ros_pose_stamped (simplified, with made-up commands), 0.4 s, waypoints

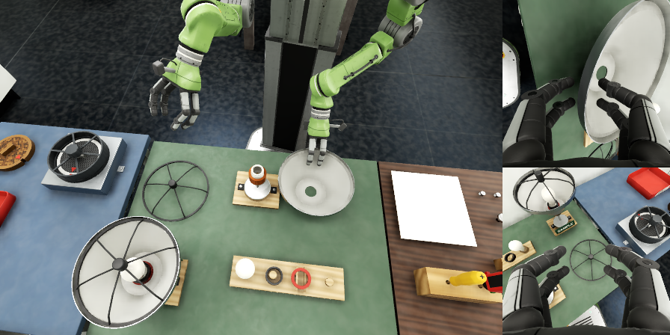R 478 -245 341, 62 -25 -74, -38 -93 0, 57, tips 18 -37 146, 18 36 147, -18 36 147, -18 -36 147. L 321 151 68, 56 11 -82, 80 16 57, 35, tips 18 25 146, 18 -26 147, -18 -25 147, -18 25 147. Base. Camera 845 98 890, -46 -16 -88, -29 96 -2
right_pose: {position: {x: 0.4781, y: -0.2448, z: 0.3406}, orientation: {x: 0.916, y: -0.180, z: 0.351, w: 0.067}}
right_gripper: {position: 0.0573}
right_thumb: {thumb_x: 0.0184, thumb_y: -0.0370, thumb_z: 0.1462}
right_index: {index_x: 0.0184, index_y: 0.0364, index_z: 0.1466}
right_middle: {middle_x: -0.0184, middle_y: 0.0364, middle_z: 0.1466}
right_ring: {ring_x: -0.0184, ring_y: -0.0364, ring_z: 0.1466}
left_pose: {position: {x: 0.3206, y: 0.1510, z: 0.0680}, orientation: {x: 0.604, y: 0.738, z: 0.233, w: 0.190}}
left_gripper: {position: 0.0348}
left_thumb: {thumb_x: 0.0181, thumb_y: 0.0250, thumb_z: 0.1465}
left_index: {index_x: 0.0184, index_y: -0.0257, index_z: 0.1467}
left_middle: {middle_x: -0.0184, middle_y: -0.0254, middle_z: 0.1466}
left_ring: {ring_x: -0.0184, ring_y: 0.0253, ring_z: 0.1466}
base: {forward: 0.0000, left: 0.0000, turn_left: 0.000}

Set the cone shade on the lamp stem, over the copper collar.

right_pose: {position: {x: 0.4779, y: -0.2445, z: 0.3408}, orientation: {x: 0.916, y: -0.180, z: 0.351, w: 0.067}}
right_gripper: {position: 0.0580}
right_thumb: {thumb_x: 0.0184, thumb_y: -0.0378, thumb_z: 0.1464}
right_index: {index_x: 0.0184, index_y: 0.0367, index_z: 0.1467}
right_middle: {middle_x: -0.0184, middle_y: 0.0367, middle_z: 0.1467}
right_ring: {ring_x: -0.0184, ring_y: -0.0367, ring_z: 0.1467}
left_pose: {position: {x: 0.3208, y: 0.1514, z: 0.0678}, orientation: {x: 0.603, y: 0.739, z: 0.234, w: 0.189}}
left_gripper: {position: 0.0191}
left_thumb: {thumb_x: 0.0181, thumb_y: 0.0173, thumb_z: 0.1464}
left_index: {index_x: 0.0184, index_y: -0.0171, index_z: 0.1467}
left_middle: {middle_x: -0.0184, middle_y: -0.0167, middle_z: 0.1466}
left_ring: {ring_x: -0.0184, ring_y: 0.0166, ring_z: 0.1466}
base: {forward: 0.0004, left: -0.0005, turn_left: 0.000}
